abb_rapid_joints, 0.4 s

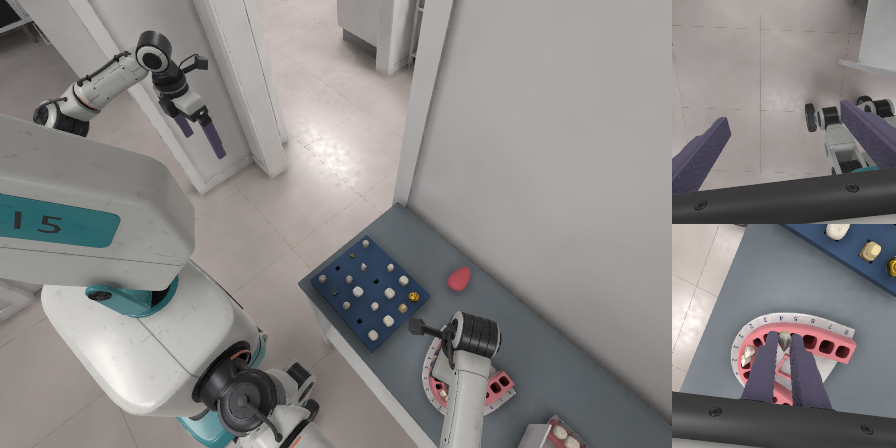R joints 92 92 -84 113 -86 97 -78, 341 -462 973, 0 1 -100, 99 16 0, 15. L joints 124 62 -94 101 112 -112 43, 400 330 1145, 0 0 -100, 0 -100 0, 128. Torso joints 366. Base. Camera 131 -388 1786, 37 35 -86, 62 -78 -5
T_ROB_R: MoveAbsJ [91.8,92.4,-84.0,113.0,-86.3,97.1,-78.1], vmax, fine, tool0;
T_ROB_R: g_MoveTo 14.9;
T_ROB_L: MoveAbsJ [124.1,61.6,-93.7,100.9,111.9,-112.4,43.1], vmax, fine, tool0;
T_ROB_L: g_MoveTo 128.0;
Set_torso [366.2];
Set_base [0.0,0.0,0.0];

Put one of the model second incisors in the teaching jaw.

T_ROB_R: MoveAbsJ [96.4,100.9,-88.5,107.0,-88.7,97.9,-99.9], vmax, fine, tool0;
T_ROB_R: g_MoveTo 10.5;
T_ROB_L: MoveAbsJ [124.2,61.4,-93.4,100.4,112.0,-112.8,43.1], vmax, fine, tool0;
Set_torso [363.3];
Set_base [-0.2,0.0,0.0];
